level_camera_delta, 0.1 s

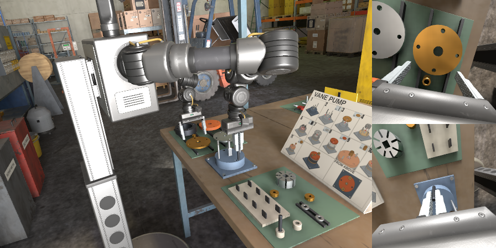R 154 462 879, 0 100 0, -93 0 -36, 8. L -15 534 1199, 9 97 -23, -93 0 -36, 110. Base. Camera 575, -4 37 93, 99 11 0

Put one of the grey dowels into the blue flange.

R492507521500500500492 L500500500 B500500500
